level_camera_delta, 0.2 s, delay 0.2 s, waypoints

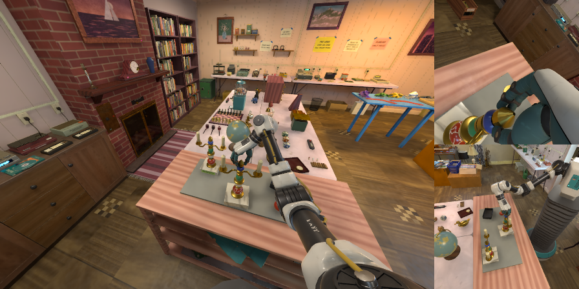R 116 491 526, 0 100 0, -99 0 -13, 22, tips 16 25 124, 24 62 126, 7 64 125, -10 42 56, -22 42 51. Base. Camera 1556, 0 58 81, 100 0 0

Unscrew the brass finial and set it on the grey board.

R499501502500515499516t500494500i500511499m500508500r500498505l500499503 B500499500
